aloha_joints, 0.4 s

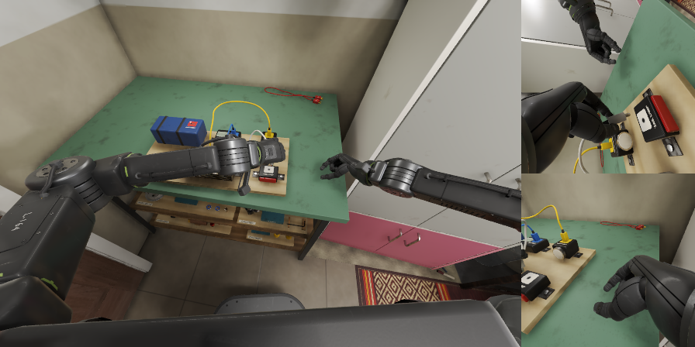R joints 59 78 -86 121 38 -20 95, 477 -215 56, 10 67 -73, 99 -16 -1, 11, tips 13 22 105, 13 56 105, 6 36 62, -8 34 56, -18 33 50. L joints 69 28 -85 114 30 -54 4, 507 -53 98, 62 3 -78, -15 99 -8, 1, tips 12 -31 104, 13 -51 105, 5 -38 53, -8 -36 47, -19 -35 43. Torso joints 670. Base. Head -3 53. Camera 127 -5 532, 60 -3 -80, -5 -100 0
[1.200, 0.488, -1.477, 1.993, 0.516, -0.942, 0.077, 0.01, 0.012, -0.031, 0.104, 0.013, -0.051, 0.105, 0.005, -0.038, 0.053, -0.008, -0.036, 0.047, -0.019, -0.035, 0.043, 1.026, 1.354, -1.502, 2.106, 0.664, -0.356, 1.664, 0.14, 0.013, 0.022, 0.105, 0.013, 0.056, 0.105, 0.006, 0.036, 0.062, -0.008, 0.034, 0.056, -0.018, 0.033, 0.050, 0.670, 0.000, 0.000, 0.000, -0.049, 0.928]

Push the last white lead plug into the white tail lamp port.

[1.205, 0.500, -1.548, 2.019, 0.401, -0.929, 0.026, 0.00, 0.013, -0.037, 0.102, 0.014, -0.045, 0.103, 0.005, -0.037, 0.055, -0.008, -0.035, 0.048, -0.018, -0.034, 0.044, 1.023, 1.353, -1.501, 2.104, 0.660, -0.355, 1.667, 0.14, 0.013, 0.022, 0.105, 0.012, 0.056, 0.105, 0.006, 0.036, 0.062, -0.008, 0.034, 0.056, -0.017, 0.033, 0.050, 0.671, 0.000, 0.000, 0.000, -0.046, 0.928]
